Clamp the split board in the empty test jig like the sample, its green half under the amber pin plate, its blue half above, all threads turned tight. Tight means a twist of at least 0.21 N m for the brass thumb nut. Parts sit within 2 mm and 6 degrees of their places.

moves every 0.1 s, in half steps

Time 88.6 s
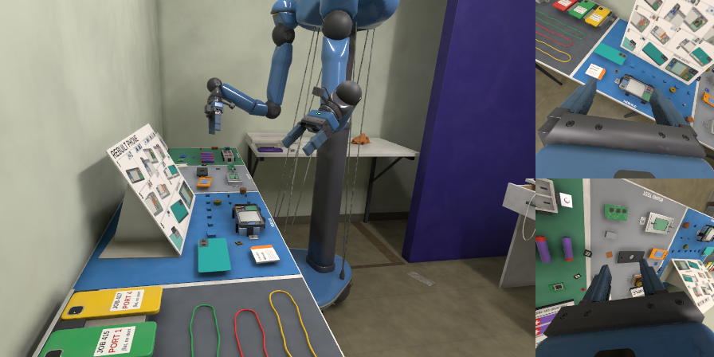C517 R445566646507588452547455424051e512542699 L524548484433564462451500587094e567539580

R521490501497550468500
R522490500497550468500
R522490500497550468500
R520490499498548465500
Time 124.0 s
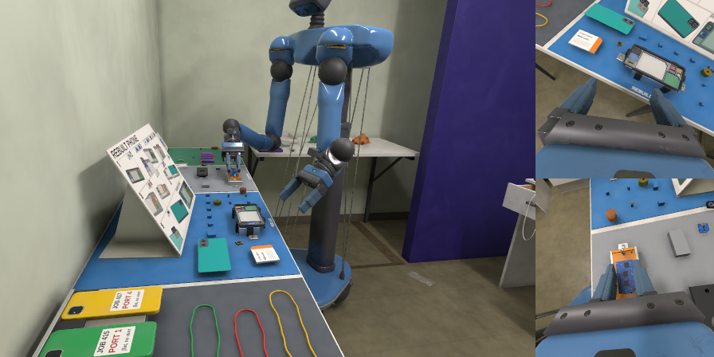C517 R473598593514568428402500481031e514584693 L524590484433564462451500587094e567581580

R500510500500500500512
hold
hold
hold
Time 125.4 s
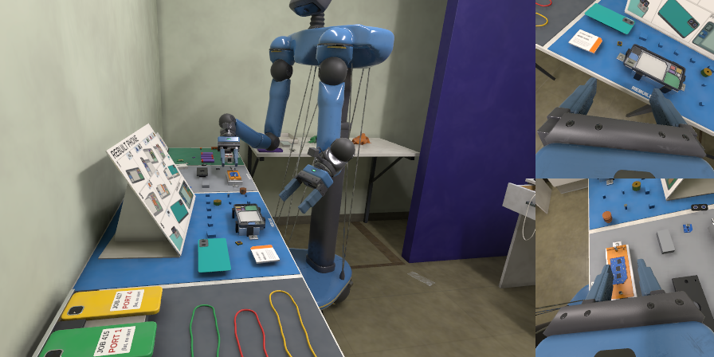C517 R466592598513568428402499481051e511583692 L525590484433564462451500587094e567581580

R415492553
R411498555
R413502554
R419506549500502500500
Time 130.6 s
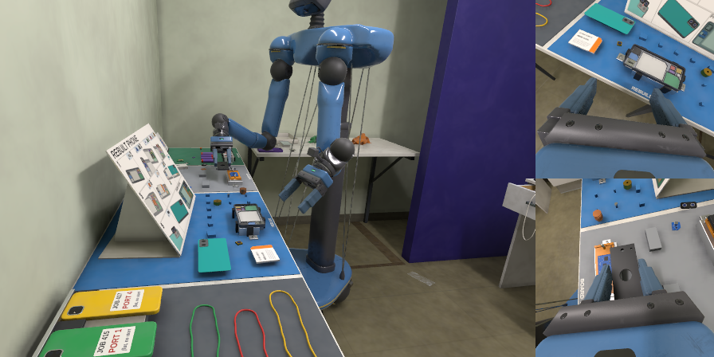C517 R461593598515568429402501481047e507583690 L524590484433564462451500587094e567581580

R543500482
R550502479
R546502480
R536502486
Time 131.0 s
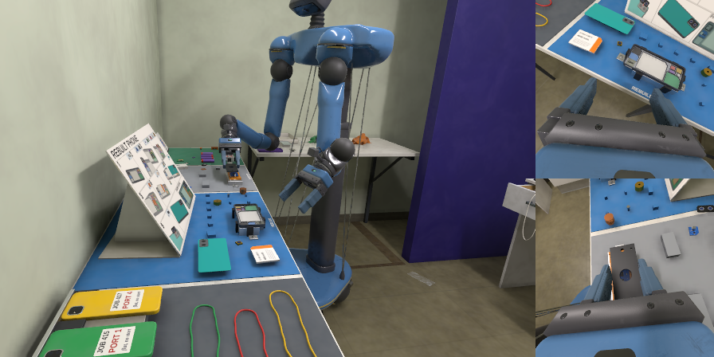C517 R471593594514569429402500481047e511583691 L524590484433564462451500587094e567581580

R521506493
R510508497
R502508499
R500508500
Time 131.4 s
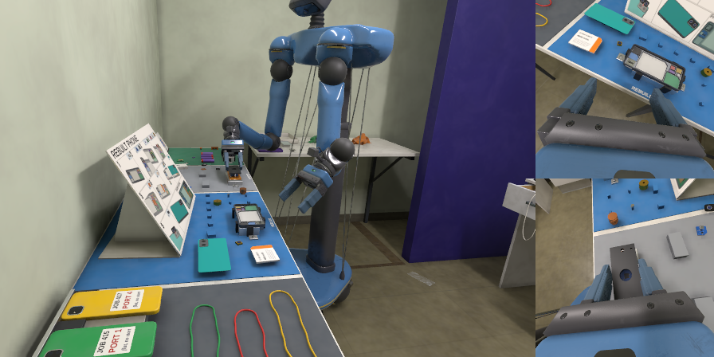C517 R473595593515568428402501481047e513584692 L524590484433564462451500587094e567581580

R500510500
R500508500
R500504500
hold
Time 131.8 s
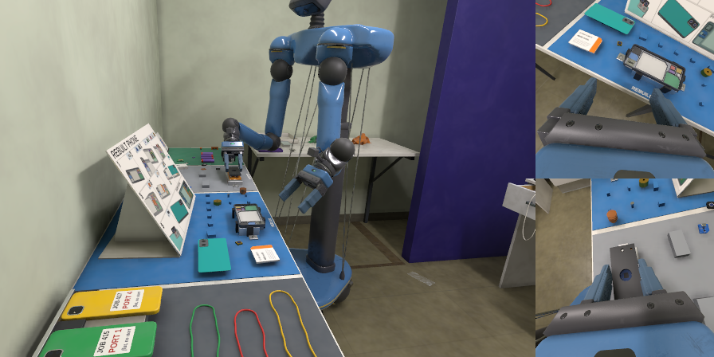C517 R473597593515568428402501481047e513584692 L524590484433564462451500587094e567581580

hold
hold
R500504500
R500510500
R500512500
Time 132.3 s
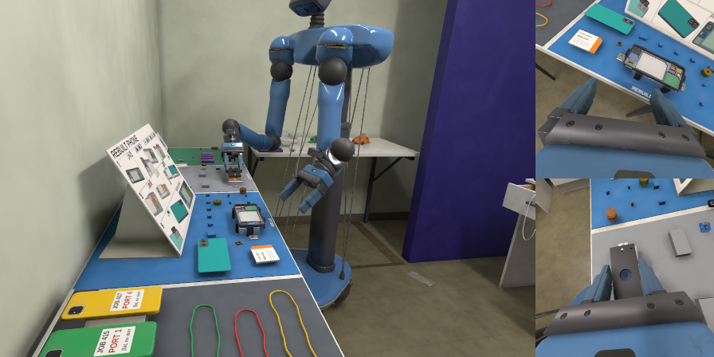C517 R473598593515568429402500481047e513584692 L524590484433564462451500587094e567581580

R501508502
R501504502
hold
hold
R500500500500500500512
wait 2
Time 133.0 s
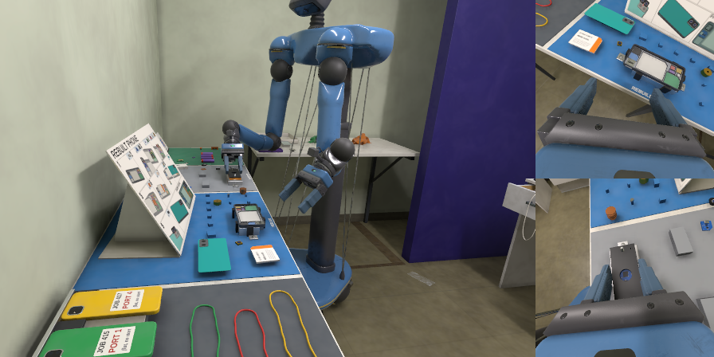C517 R473599593514568428402500481047e514584693 L524590484433564462451500587094e567581580

hold
hold
hold
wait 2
R499480503
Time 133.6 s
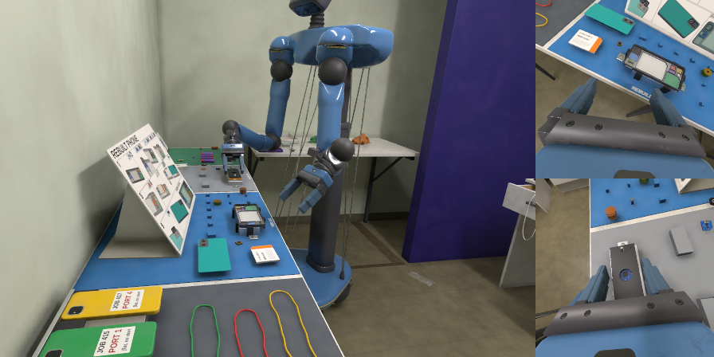C517 R473599593514568428402500481059e514584693 L524590484433564462451500587094e567581580

R501462497500498500483
R510460468497492499500
R519468433497484499500
R525484410497480499500
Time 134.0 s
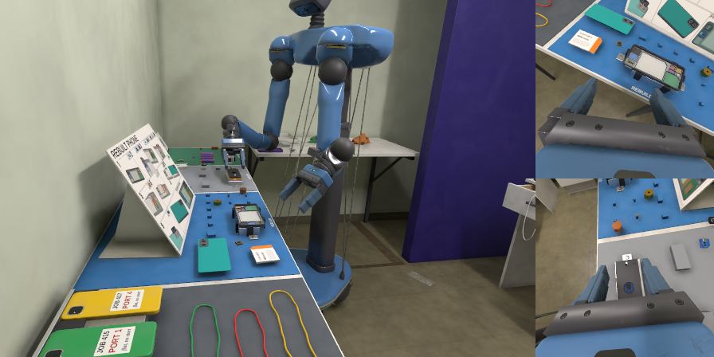C517 R475592586519567429403500474059e509582686 L524590484433564462451500587094e567581580

R528496402495478498500
R525508410495480498500
R522516425496482500500
R517516446496488500500
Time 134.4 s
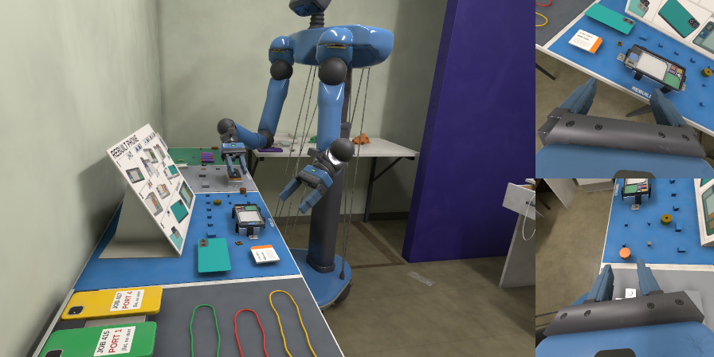C517 R480593566531565431408500460042e503577672 L524590483433564462451500587094e567581580

R511512465497492499500
R505506484
hold
hold
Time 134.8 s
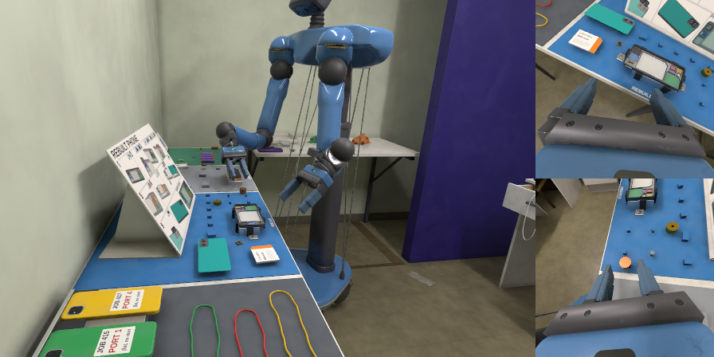C517 R482595561533564431410500456042e502576668 L524590484433564462451500587094e567581580

hold
hold
R507510487
R514520475
R516524469
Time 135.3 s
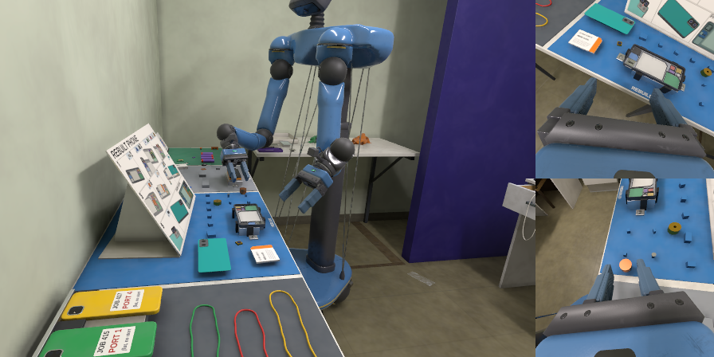C517 R483597558533564431410500456042e502575667 L524590484433564462451500587094e567581580

R516522469
R513520477
R507518487
R503516494
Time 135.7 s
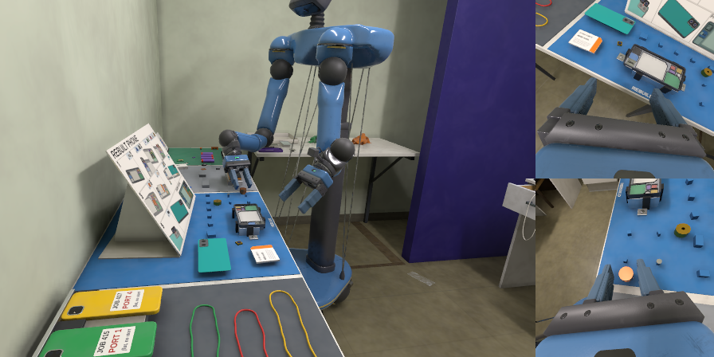C517 R486601553533564431410500457042e502574664 L524590483433564462451500587094e567581580

R504514495
R503508496
hold
hold
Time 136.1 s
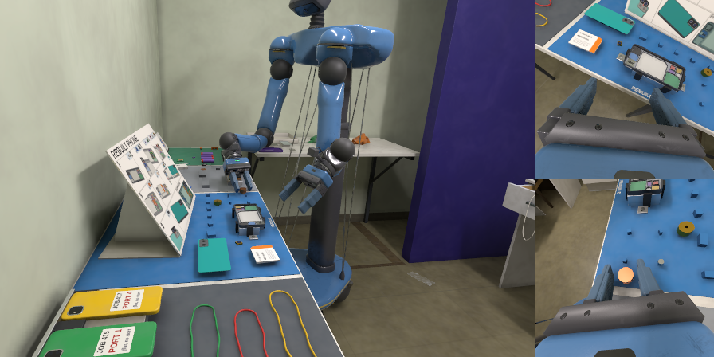C517 R486604552533564431410500457042e502574664 L524590484433564462451500587094e567581580

R500498500500500500479
hold
hold
hold
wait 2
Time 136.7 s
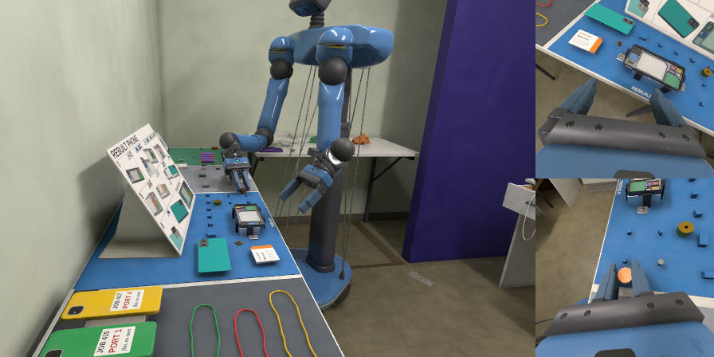C517 R486604552533564431410500457025e502574664 L524590484433564462451500587094e567581580

hold
hold
R499484503500500500492
R497464504
R495448516
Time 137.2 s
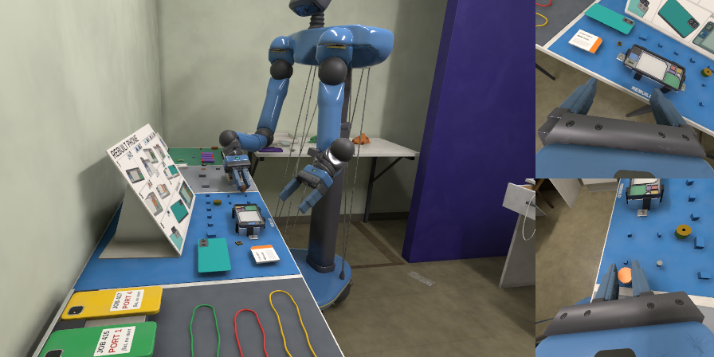C517 R486600553533564431410500457025e502574664 L524590484433564462451500587094e567581580

R491440534
R480448558
R473462577
R471480587
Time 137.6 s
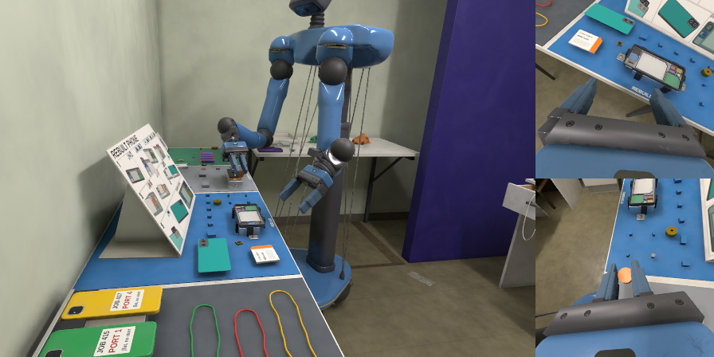C517 R482589565533564431410500457025e502576670 L524590484433564462451500587094e567581580

R470494590500498500500
R470502590
R472502589
R474502581
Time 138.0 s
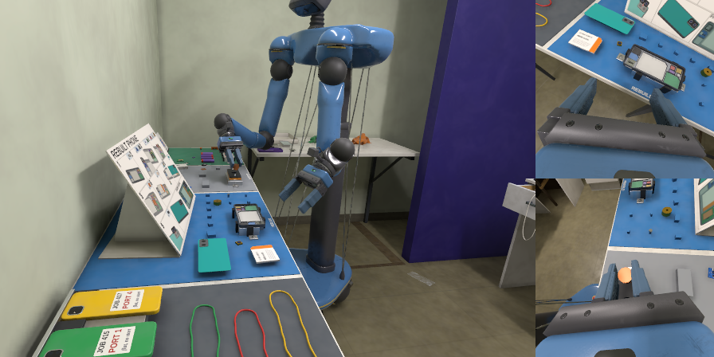C517 R476588584533564431410500456025e504581682 L524590484433564462451500587094e567581580

R478502566500498500500
R485502549
R490502532
hold
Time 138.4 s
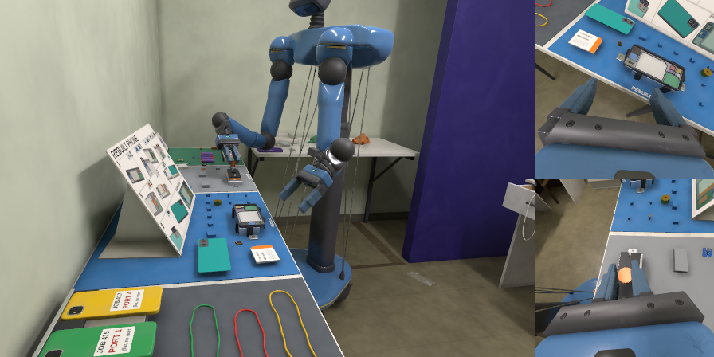C517 R472589596534564431410500456025e506582687 L524590484433564462451500587094e567581580

R499500503
hold
hold
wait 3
R504508491
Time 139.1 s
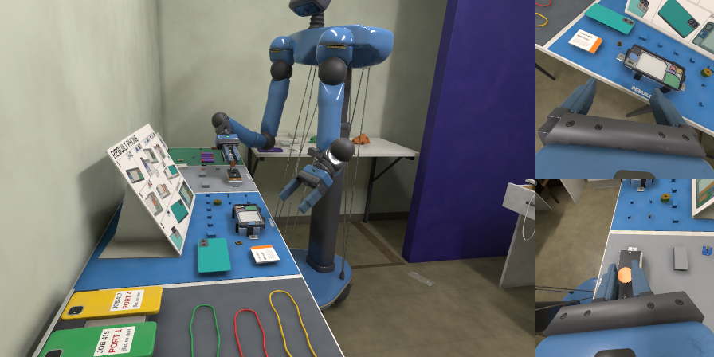C517 R472589596534564431410500456025e506582687 L524590484433564462451500587094e567581580

R509516482
R508518485
R504516491
R503516496
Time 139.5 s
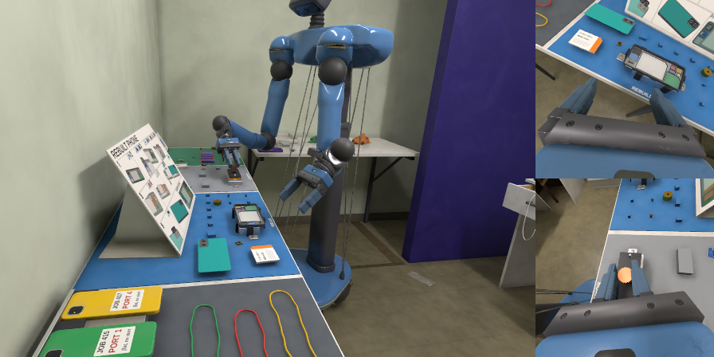C517 R474593593534564431410500455025e506582687 L524590484433564462451500587094e567581580

R500514500
R501510502
R501508502
R500510500
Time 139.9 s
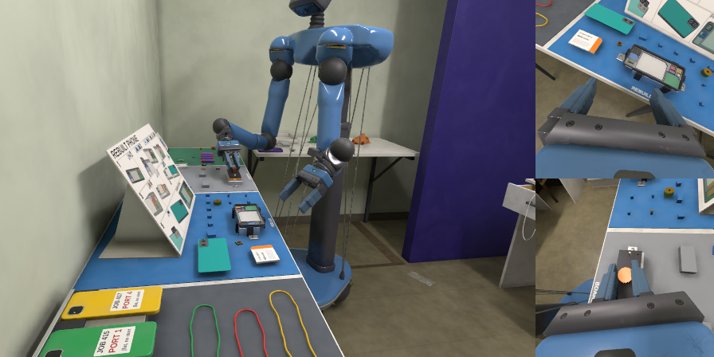C517 R474595593534564431410500455025e507582688 L524590484433564462451500587094e567581580

R500508500
R501504502
hold
hold
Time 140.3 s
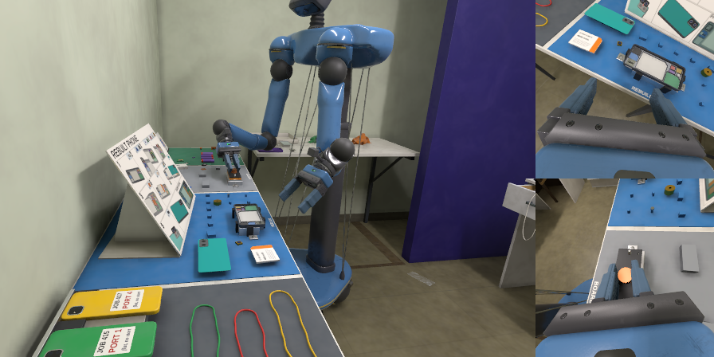C517 R474597593534564431410500456025e507582688 L524590484433564462451500587094e567581580

R500500500
R500500500500500500512
hold
hold
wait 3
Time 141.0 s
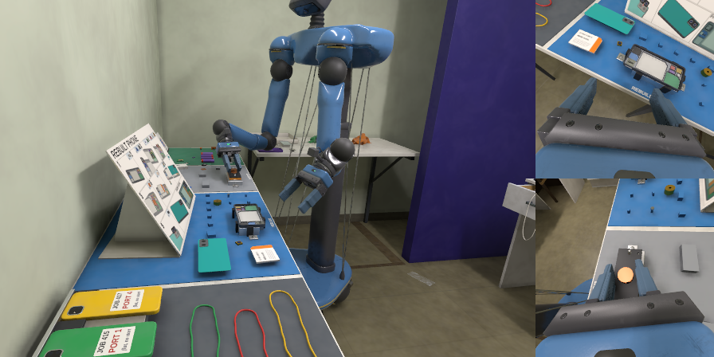C517 R474597593534564431410500456037e507582688 L524590484433564462451500587094e567581580

hold
hold
R494484510501498502500
R483470520501496506507
R461474538500488522500
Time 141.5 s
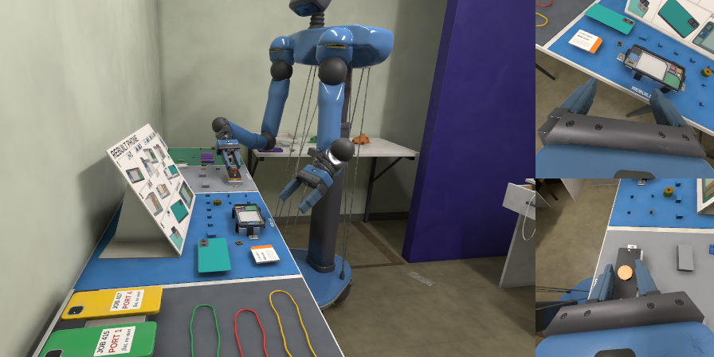C517 R472593595533565432411498454037e506582687 L524590484433564462451500587094e567581580

R437484553501478536500
R418492554504470543500
R405498547505468545500
R399500544505466545500
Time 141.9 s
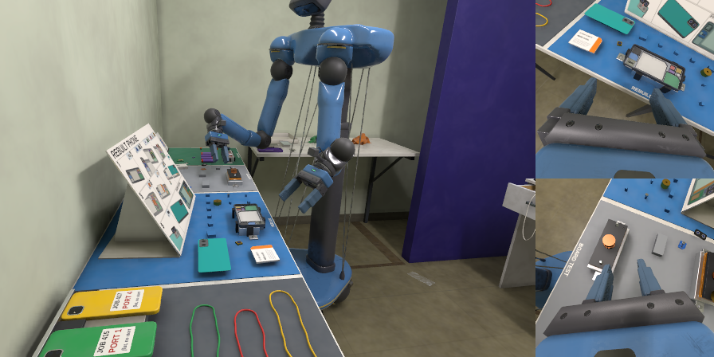C517 R455591607525576439427474437044e499580685 L524590484433564462451500587094e567581580

R398500542508464545500
R397498540508464545500
R397498540509464543500
R398500542512462541500
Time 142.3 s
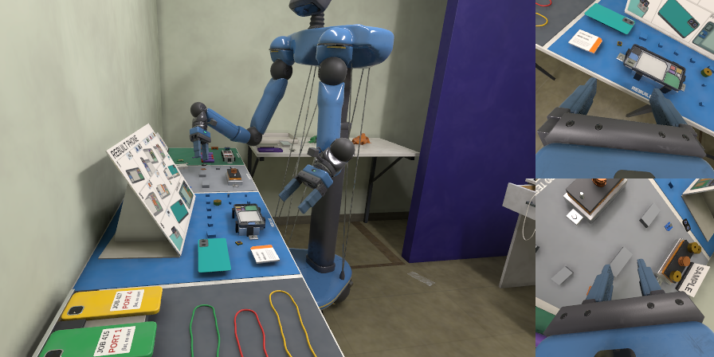C517 R432591616513585449459458419044e487575682 L524590484433564462451500587094e567581580

R399500544514460540500
R402498549514460540500
R408498557516458539500
R423496574518456538500
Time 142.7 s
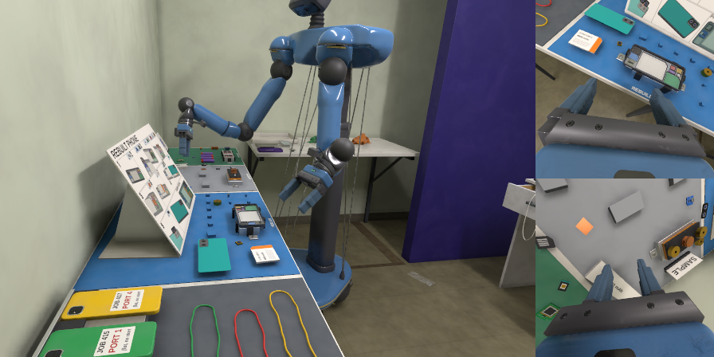C517 R411591627501592462498462408044e476570681 L524590484433564462451500587094e567581580

R438496589518456535500
R449496597520458535500
R455498600523458531500
R459498603525456530500
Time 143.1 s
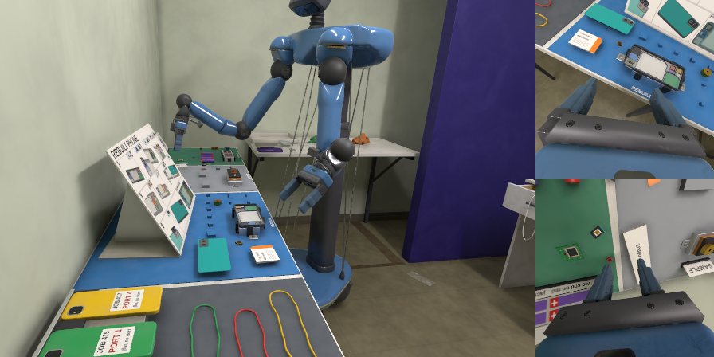C517 R399590648487596475537481409044e474570686 L524590484433564462451500587094e567581580

R459496603525456527500
R459496603527458526500
R461496602529458525500
R464496591527462522500
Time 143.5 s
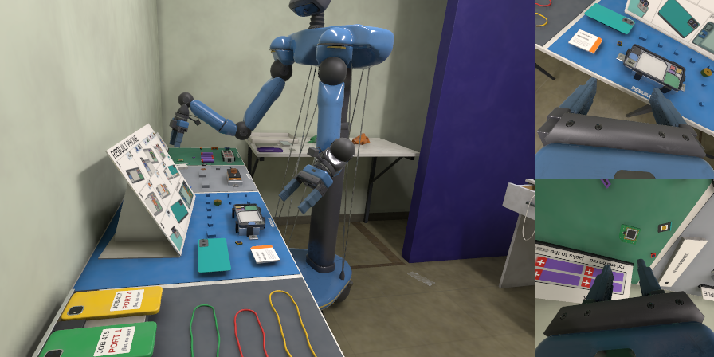C517 R390590671474596488566508425044e474571693 L524590484433564462451500587094e567581580

R468496577523466518500
R476498558517476511500
R485498537513484507500
R493498517507492505500
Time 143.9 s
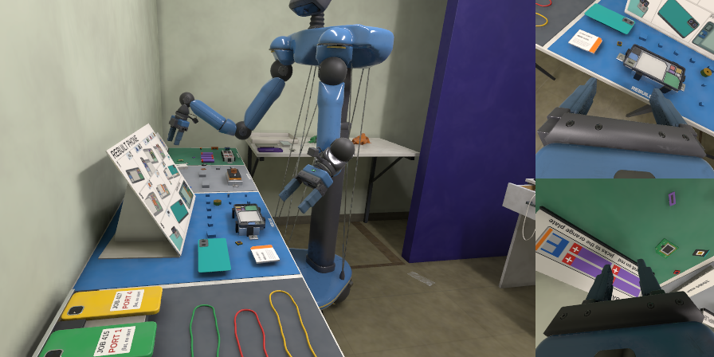C517 R385589685467594495578524442044e474571696 L524590484433564462451500587094e567581580

R498500505
R500500500
hold
hold
B501505502
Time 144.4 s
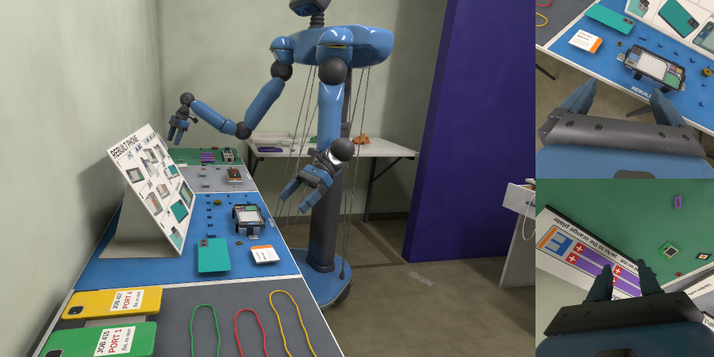C517 R384589685466594496578526443044e475571696 L524590484433564462451500587094e567581580

B503515507
B505526512
B506535516
B507544519
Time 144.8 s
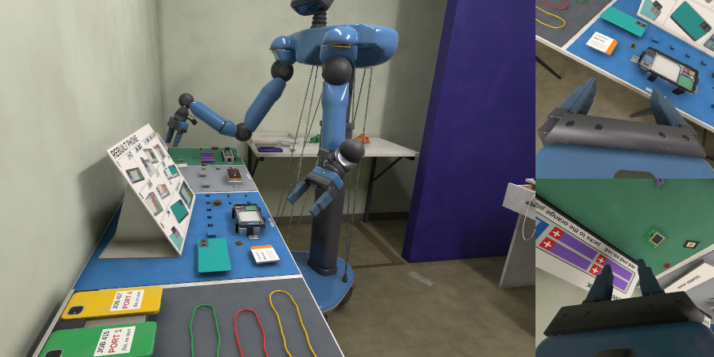C517 R386589670466594494580525445044e476571684 L533589473435564460448500585094e573581571

B509552523
B510557526
B510560527
B510562528
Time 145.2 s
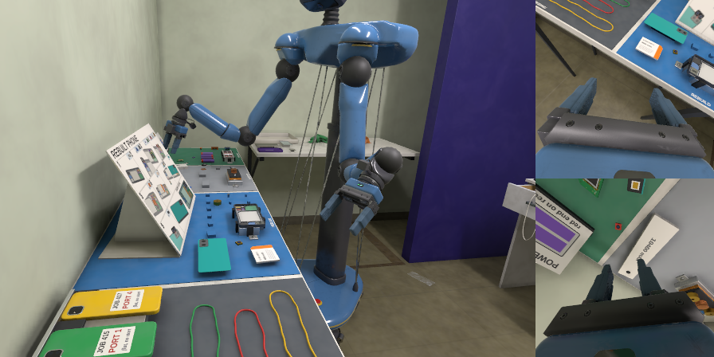C517 R394589632467594492584526452044e482571653 L555590447438564455441500581094e587581547

B510563529
B510563529
B510560527
B509556525
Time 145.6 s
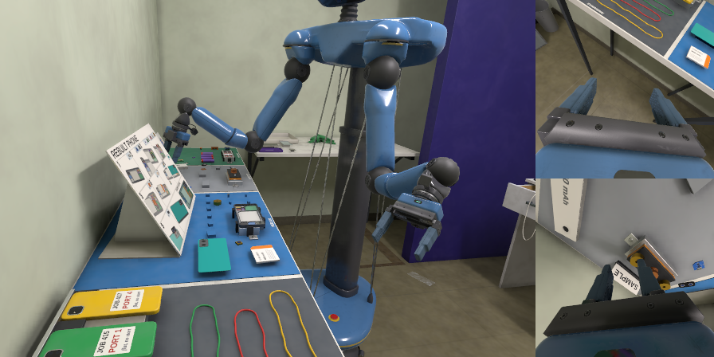C517 R406589590467594489588526459044e492571619 L583590419442564450435500576094e606581523

B508549523
B507542520
B506533515
B504524511
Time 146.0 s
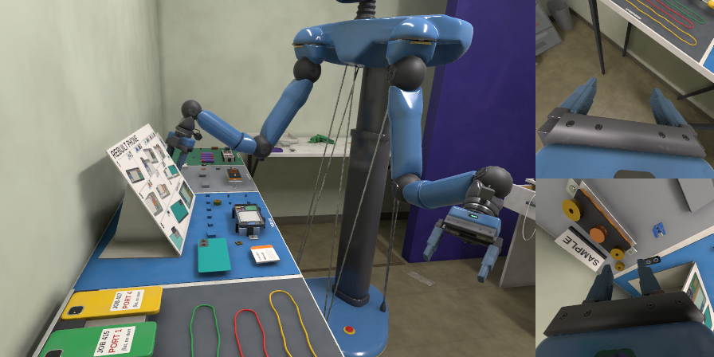C517 R417589561468594488590526465044e501571596 L604590402445564447430500571094e620581507

B503514507
hold
hold
hold
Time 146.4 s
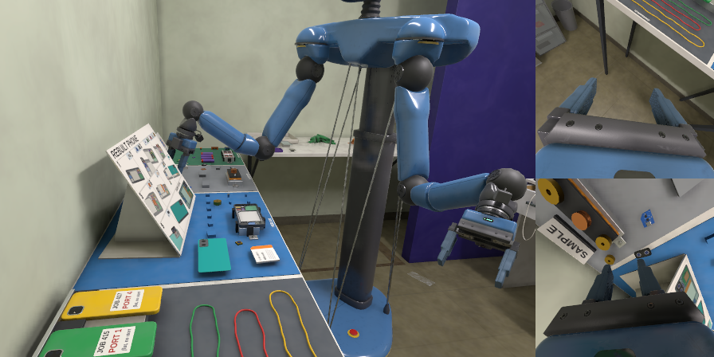C517 R418589556468594487590526466044e502571591 L607590399446564446429500571094e623581504

hold
hold
hold
hold
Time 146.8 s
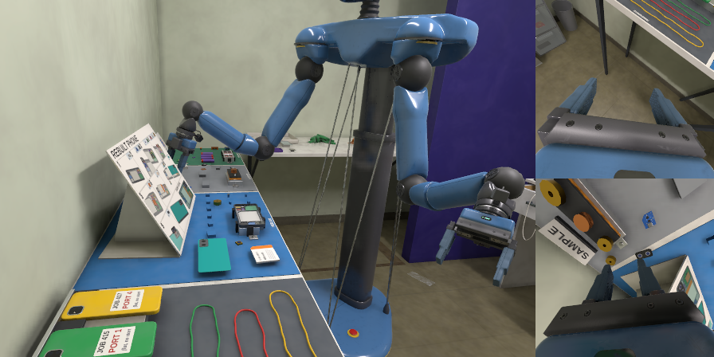C517 R418589556468594487590526466044e502571591 L607590400446564446429500571094e623581504

hold
hold
hold
R492504497504492495500
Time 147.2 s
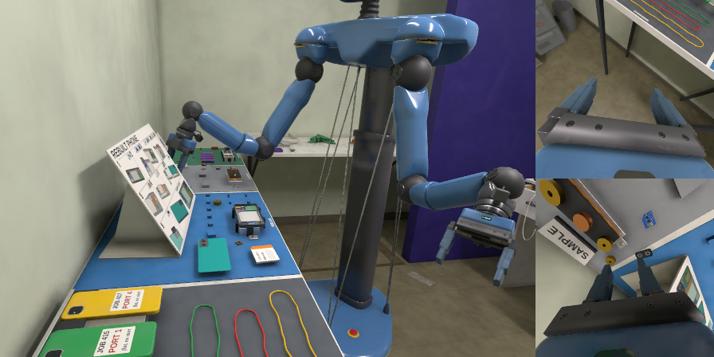C517 R418589556468594487590526466044e502571591 L607590400446564446429500571094e623581504

R482510496510484493500
R469516493512478489500
R461522493516470483500
R453524493517464480500
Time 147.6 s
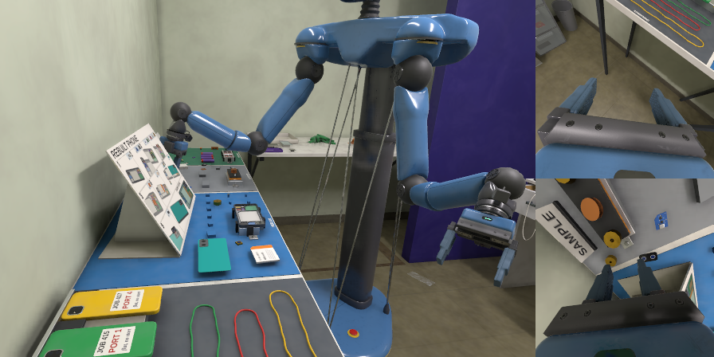C517 R413592555477597490596521480044e493565588 L607590400446564446429500571094e623581504

R452524491516462478500
R458520493514464479500
R465516493511470483500
R475512495507478487500
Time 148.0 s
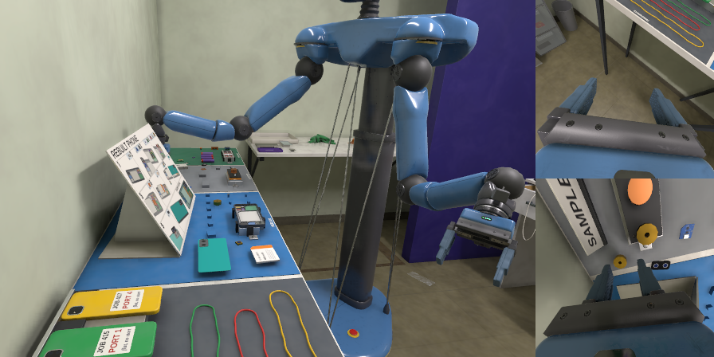C517 R402598553497600498599504512044e478549583 L607590400446564446429500571094e623581504

R485508497503486494500
R493504499501494497500
hold
R501498502500500500500
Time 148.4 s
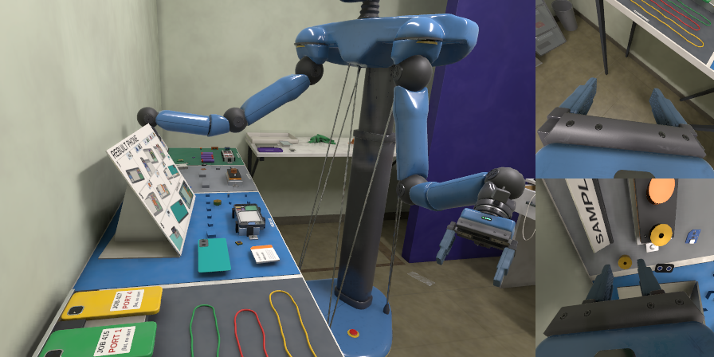C517 R400599553500600500598500519044e474543582 L607590400446564446429500571094e623581504

hold
hold
R501516497
R501532497
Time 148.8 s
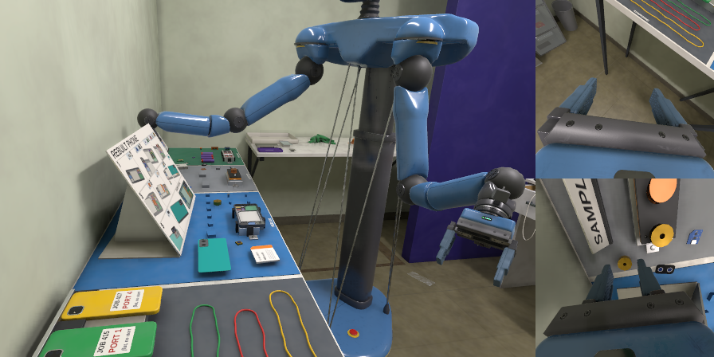C517 R400601553500600500598500519044e475543582 L607590400446564446429500571094e623581504

R502532499
R502526499501500502500
R502522499
R500518500
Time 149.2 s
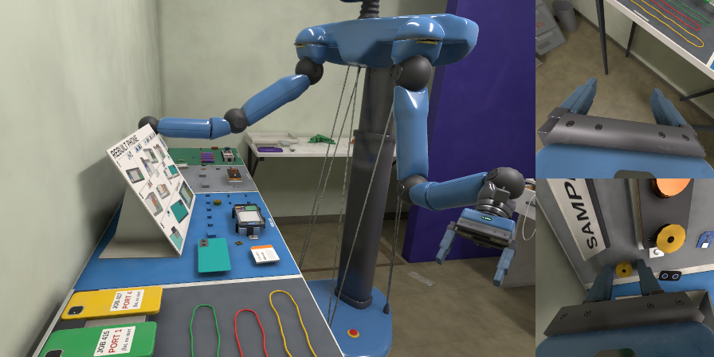C517 R400607553500600500598500519044e475543582 L607590400446564446429500571094e623581504

hold
R500502500
R500500500500500500460
R500500500500500500460
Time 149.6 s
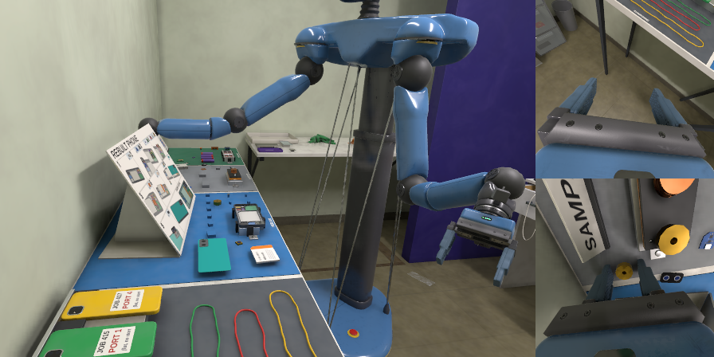C517 R400608553500600501598500519044e475543582 L607590400446564446429500571094e623581504

R500498500500500500460
R500498500500500500460
hold
hold
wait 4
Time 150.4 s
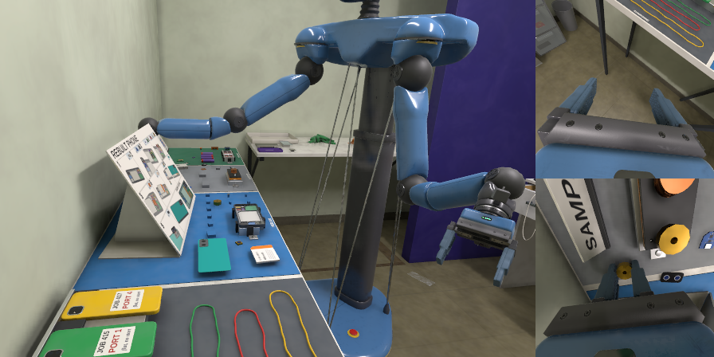C517 R400608553500600501598500519026e475543582 L607590400446564446429500571094e623581504

R501480502
R505462502
R520456503497500504500
R537460506496500509500
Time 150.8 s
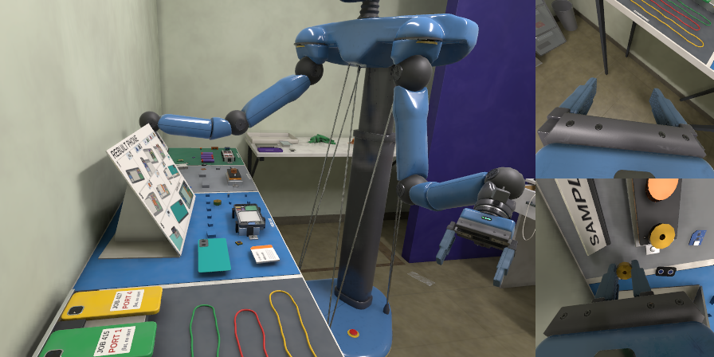C517 R402601553498600500598502519026e477547583 L607590400446564446429500571094e623581504

R550464510495500512500
R563470512494500514500
R574476516494500514500
R576474528493500517500
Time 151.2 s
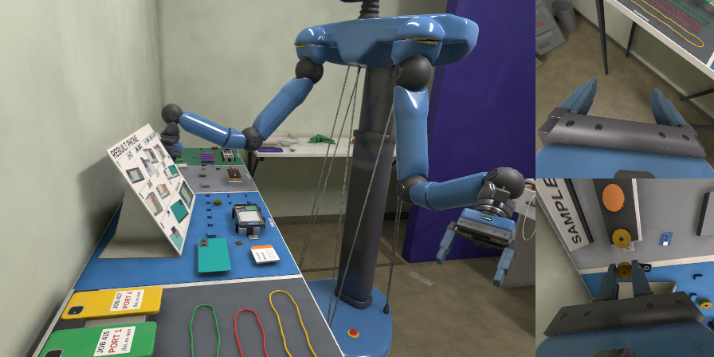C517 R415595555487599495597514518026e492564587 L607590400446564446429500571094e623581504

R571468542490500521500
R566474545492500520500
R564484541493500517500
R551494530496500513500
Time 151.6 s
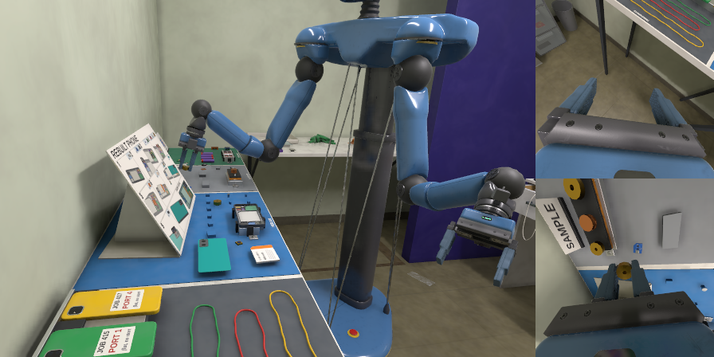C517 R430589564472595489594529517026e509576595 L607590400446564446429500571094e623581504

R536498517497500508500
R519500506497500504500
hold
hold
